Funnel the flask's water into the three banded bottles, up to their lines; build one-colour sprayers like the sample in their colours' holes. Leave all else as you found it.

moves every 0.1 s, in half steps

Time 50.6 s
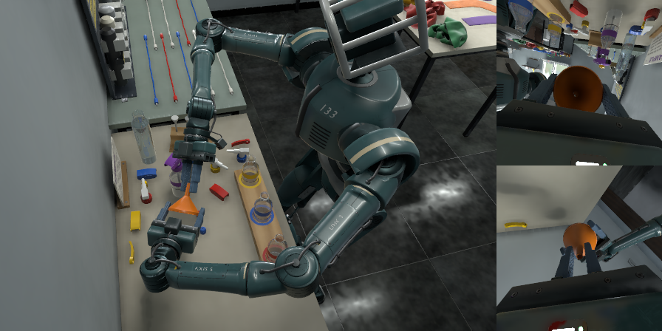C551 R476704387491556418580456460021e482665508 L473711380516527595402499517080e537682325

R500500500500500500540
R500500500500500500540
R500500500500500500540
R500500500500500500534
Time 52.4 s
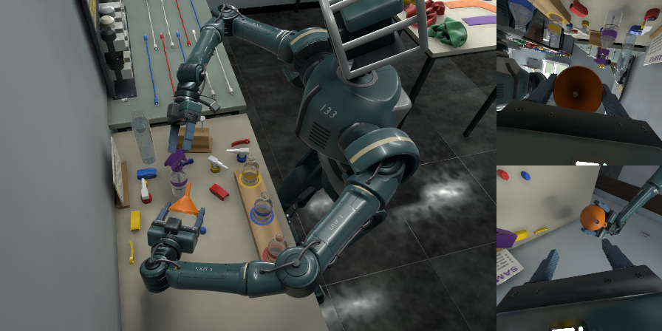C551 R467695414491552415556432452082e495668536 L473711380516527595402499517080e538682325

R434500607484532443500
R434498607484532443500
R434498607483530442500
R434498607483528442500
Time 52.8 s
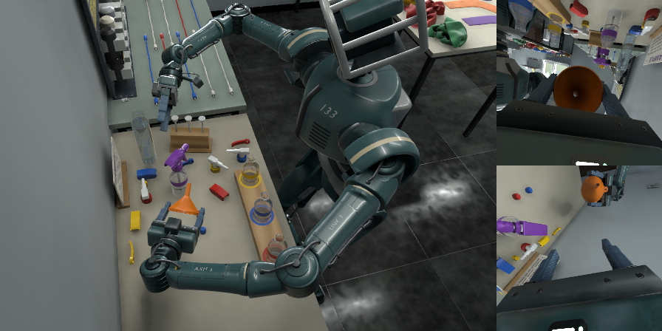C551 R451695440491545411505411455082e504672547 L474711380516527595402499517080e538682325

R434498607483528442500
R433498605483528442500
R435500604483526439500e501500502
R439510596483524439500e495498496 Le497494499
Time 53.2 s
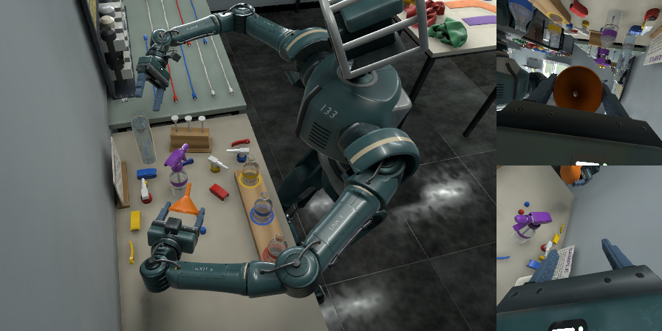C551 R438695460491539408463413467082e507674550 L474711380516527595402499517080e538682325

R447524583484524441500
R458544567484522441500
R468564550483522439500
R479588533485520438500
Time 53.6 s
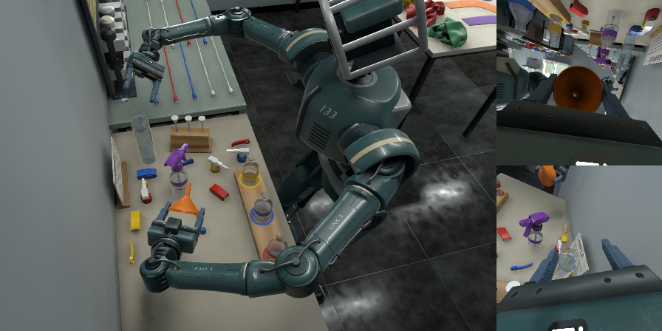C551 R427703478491531405420441488082e504677547 L474711380516527595402499517080e537681325

R489604517485518438500
R496614505484518441500
R500616500486516442500
R502598499488512450500
